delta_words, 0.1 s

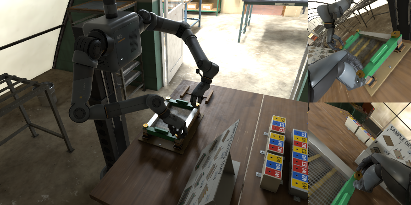R 70 791 851, 1 100 -1, 94 -1 -34, 27, tips 17 24 123, 26 69 125, 6 66 125, -14 43 56. L 207 789 1113, 0 100 2, 69 -2 72, 27, tips 16 -25 123, 26 -69 125, 6 -68 125, -14 -43 56. Base. Camera 893, -4 57 82, 100 6 0

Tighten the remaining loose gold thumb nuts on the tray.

R right 2 up 1 ccw 26 open 3t500498500i500501500m500501500r500500500 L right 2 down 1 ccw 25 open 2t501501500i500500500m500500500r500500500 B500500500
